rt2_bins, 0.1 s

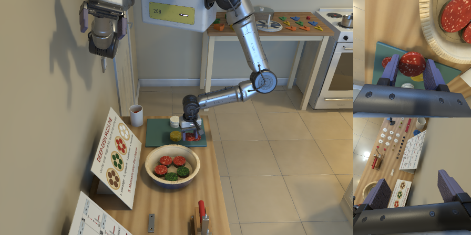R 609 22 727, 64 31 -70, 69 -63 35, 94. L 232 156 101, 0 0 -100, 60 -80 0, 49. Base. Camera 1296 525 1044, -74 -30 -60, -39 92 1

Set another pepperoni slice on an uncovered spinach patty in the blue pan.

0 128 128 128 128 128 128 0 137 128 128 128 128 130 125 128 128 128
